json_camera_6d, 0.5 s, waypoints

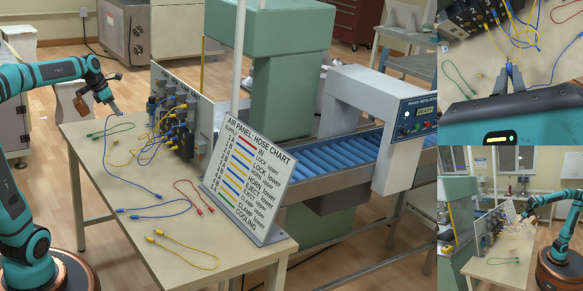R -409 -136 1944, 41 74 53, 33 43 -84, 12. Camera 984, 5 -90 -44
{"arm": {"position": [-0.409, -0.136, 1.944], "rotation": [0.852, -0.519, 0.066, 0.327, 0.429, -0.842], "gripper": 0.012}}

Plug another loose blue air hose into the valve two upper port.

{"arm": {"position": [-0.367, -0.088, 2.048], "rotation": [0.810, -0.566, 0.155, 0.447, 0.424, -0.788], "gripper": 0.000}}
